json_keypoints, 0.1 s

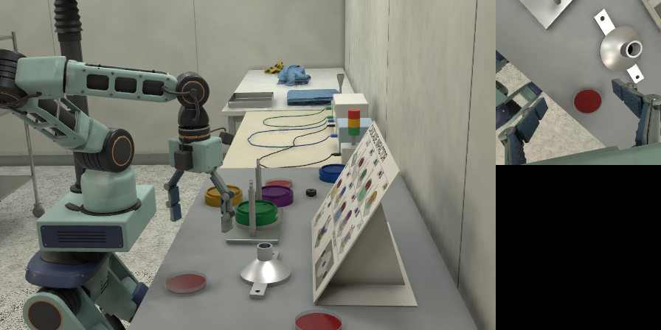R 296 -207 974, 1 1 -100, 89 -46 1, 123. Base. Camera 532 -1381 1442, -11 95 -28, 99 10 -4
{"arm": {"points": [295.0, -207.3, 1093.6, 232.7, -173.5, 973.2, 359.3, -239.8, 973.9]}, "base": [0.0, 0.0, 0.000]}

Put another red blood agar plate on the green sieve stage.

{"arm": {"points": [279.0, -249.2, 1069.6, 216.5, -216.4, 949.1, 342.9, -283.1, 950.1]}, "base": [-0.2, -0.2, 0.000]}
